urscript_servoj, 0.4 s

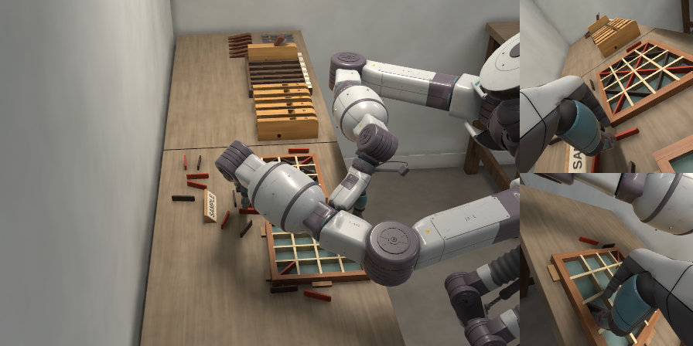R joints 126 35 -90 130 55 -70 66, 600 78 45, 4 5 -100, 82 57 6, 16, tips 21 31 153, 23 80 155, 8 54 92. L joints 116 20 -71 68 105 -71 -45, 861 -77 56, -1 -8 -100, -2 100 -8, 5, tips 22 -40 154, 24 -76 155, 9 -55 93. Torso joints 302. Base. Camera 898 1373 1109, -5 -83 -55, -100 7 -2
servoj([2.2039, 0.6170, -1.5643, 2.2634, 0.9674, -1.2250, 1.1524]) # right
rq_move(222) # right
set_thumb([0.021, 0.031, 0.153]) # right
set_index([0.023, 0.080, 0.155]) # right
set_middle([0.008, 0.054, 0.092]) # right
servoj([2.0313, 0.3454, -1.2440, 1.1888, 1.8377, -1.2475, -0.7821]) # left
rq_move(245) # left
set_thumb([0.022, -0.040, 0.154]) # left
set_index([0.024, -0.076, 0.155]) # left
set_middle([0.009, -0.055, 0.093]) # left
set_torso([0.302])
set_base([0.000, 0.000, 0.0000])

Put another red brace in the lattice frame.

servoj([2.2467, 0.7126, -1.5408, 2.2378, 1.0377, -1.2279, 1.1118]) # right
rq_move(233) # right
set_thumb([0.021, 0.036, 0.154]) # right
set_index([0.023, 0.077, 0.155]) # right
servoj([2.0273, 0.3447, -1.2450, 1.1871, 1.8370, -1.2457, -0.7845]) # left
rq_move(244) # left
set_index([0.023, -0.076, 0.155]) # left
set_middle([0.009, -0.055, 0.092]) # left
set_torso([0.305])
